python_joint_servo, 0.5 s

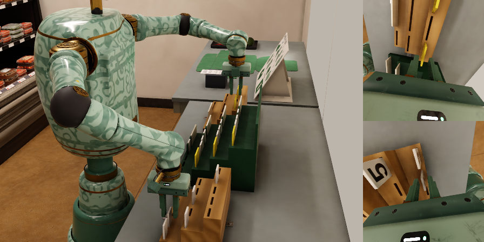R joints 93 69 -125 112 -124 67 -61, 359 -366 58, 0 0 -100, -100 0 0, 23. L joints 87 58 -91 96 -126 101 -83, 477 341 181, 1 1 -100, 100 0 1, 24. Torso joints 416. Base. Camera 610 -1361 778, -19 90 -39, 98 20 -1
right.servo_j([1.622, 1.204, -2.177, 1.956, -2.156, 1.178, -1.065])
right.gripper.move(0.023)
left.servo_j([1.519, 1.017, -1.588, 1.669, -2.195, 1.755, -1.455])
left.gripper.move(0.024)
torso.move(0.416)
base.move(0.000, 0.000, 0.000)

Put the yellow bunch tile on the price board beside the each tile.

right.servo_j([1.632, 1.208, -2.175, 1.961, -2.153, 1.190, -1.072])
right.gripper.move(0.000)
